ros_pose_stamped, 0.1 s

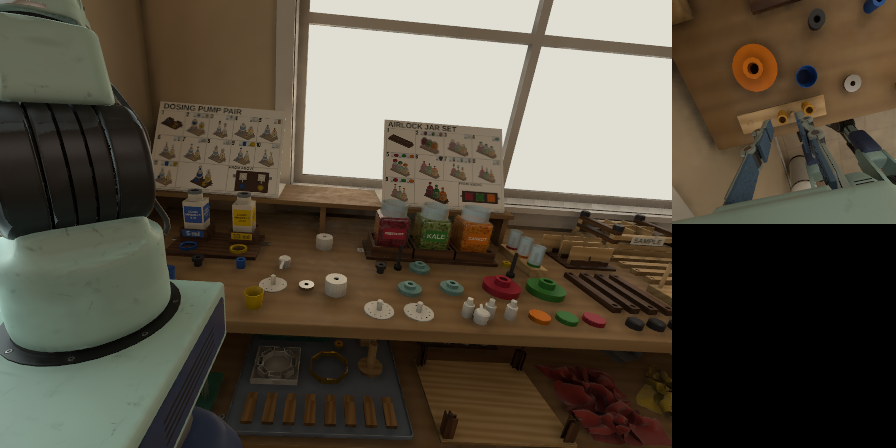R 368 197 968, 0 -2 -100, 2 -100 2, 40. Base. Camera -255 -218 1289, 94 -4 -35, -2 -100 8
pose: {position: {x: 0.3676, y: 0.1967, z: 0.9679}, orientation: {x: 1.000, y: 0.010, z: 0.002, w: 0.008}}
gripper: {position: 0.0402}
base: {forward: 0.0000, left: 0.0000, turn_left: 0.000}

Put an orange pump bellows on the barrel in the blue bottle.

pose: {position: {x: 0.3568, y: 0.2025, z: 0.9539}, orientation: {x: 1.000, y: 0.003, z: -0.001, w: 0.002}}
base: {forward: -0.0001, left: -0.0002, turn_left: 0.000}
